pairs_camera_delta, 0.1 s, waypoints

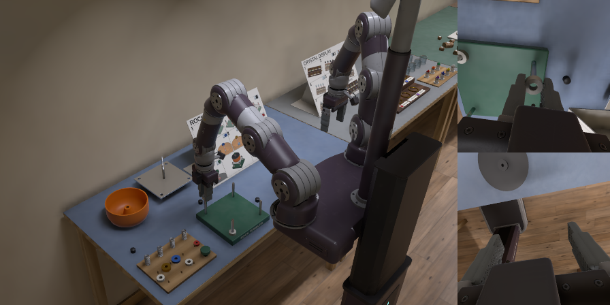R 394 -112 1759, 0 83 56, 70 -40 59, 94. L -85 156 1696, -1 82 57, -63 -44 64, 25. Base. Camera 1219, 0 -82 -57

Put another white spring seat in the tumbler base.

R: position x=-1 y=+0 z=+0 rotation rx=+0.5 ry=-0.1 rz=+0.1 | L: position x=+1 y=+10 z=+8 rotation rx=+0.2 ry=+0.7 rz=+0.2 grip=-8 | base forward=+0 left=+0 turn_left=+0.0
